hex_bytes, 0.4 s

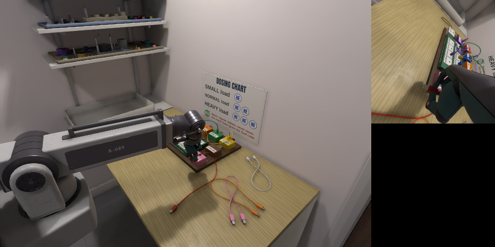R 21 592 714, 24 95 -22, -30 29 91, 0, tips 18 37 104, 19 59 103, 7 32 70, -8 29 64, -17 31 56. Base. Camera 693, -1 49 87, 100 3 0

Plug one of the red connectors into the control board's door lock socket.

721B1460D9426DCAB3FFF800800800800800800800800800800800800800800800800800800
